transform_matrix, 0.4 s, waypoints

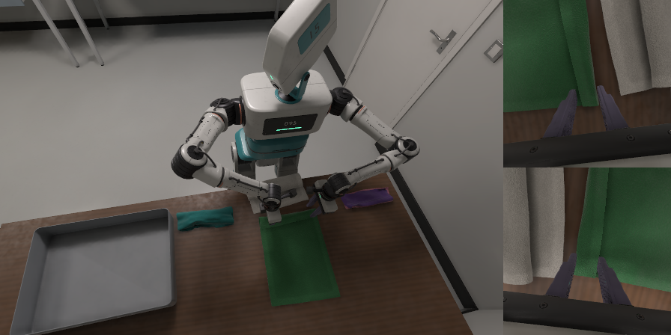R 392 -91 865, -1 12 -99, 100 0 0, 38. L 389 97 866, -1 -10 -99, -100 -1 1, 38. Base. Camera 718 -305 1888, -49 15 -86, 19 98 6
right matrix: -0.004 1.000 -0.005 0.392 0.993 0.004 0.116 -0.091 0.116 -0.005 -0.993 0.865; gripper: 0.038
left matrix: 0.008 -1.000 -0.008 0.389 -0.995 -0.007 -0.103 0.097 0.103 0.009 -0.995 0.866; gripper: 0.038
base: 0.000 0.000 0.000

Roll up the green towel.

right matrix: -0.015 0.995 0.099 0.382 0.994 0.005 0.106 -0.091 0.105 0.100 -0.989 0.862
left matrix: -0.002 -0.995 0.096 0.377 -0.995 -0.008 -0.098 0.097 0.098 -0.096 -0.990 0.863; gripper: 0.041
